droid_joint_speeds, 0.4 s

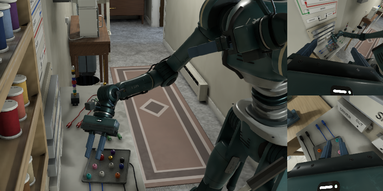R joints 33 19 -40 80 -124 54 -30, 565 -39 73, 40 61 -68, 84 -55 -1, 24. L joints 23 64 26 132 -64 79 -11, 338 227 485, 46 -77 -43, -88 -48 -9, 110. Torso joints 467. Base. Camera 701 879 719, -28 -86 -43, -95 30 2

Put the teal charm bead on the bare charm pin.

[0.11, -0.21, -0.06, -0.42, 0.02, -0.15, -0.18, 0.79, 0.00, 0.00, 0.00, 0.00, 0.00, 0.00, 0.00, 0.00, 0.000, 0.000, 0.000, 0.000]
